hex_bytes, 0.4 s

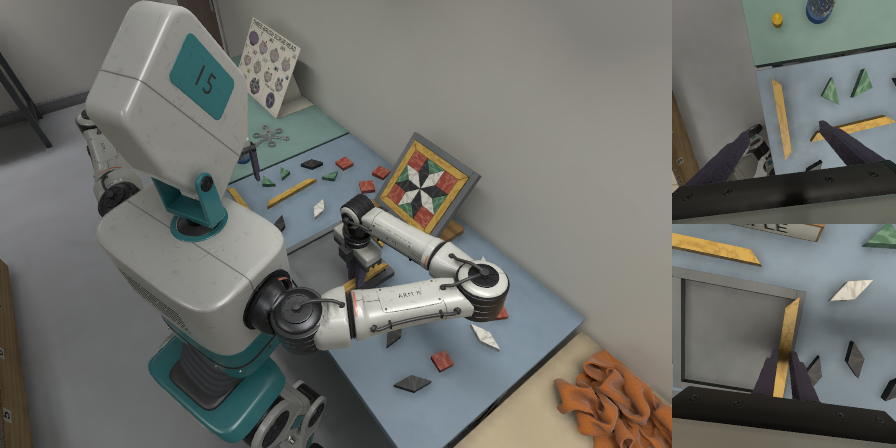R 36 864 589, 0 100 0, 60 0 -80, 20. L -335 831 934, -1 100 0, 83 0 56, 128. Camera 927, -2 74 67, 100 2 0

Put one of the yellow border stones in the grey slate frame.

7E27B285F7F9800859E2D7FC8027FD800800800000
